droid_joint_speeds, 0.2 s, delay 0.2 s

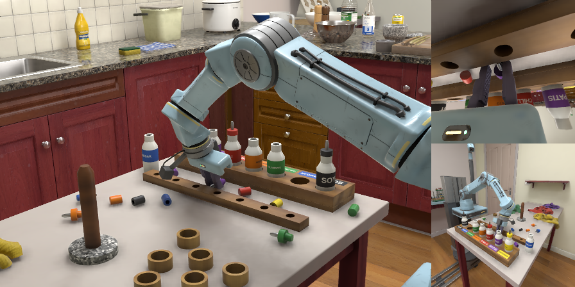R joints 0 62 -17 66 -23 62 75, 702 -159 22, -3 -35 -94, 99 -10 0, 19. Torso joints 527. Camera -103 737 506, 63 -71 -31, -76 -65 -3

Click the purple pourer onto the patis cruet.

[0.00, 0.00, 0.00, 0.02, 0.00, -0.02, 0.01, 1.00, 0.000]
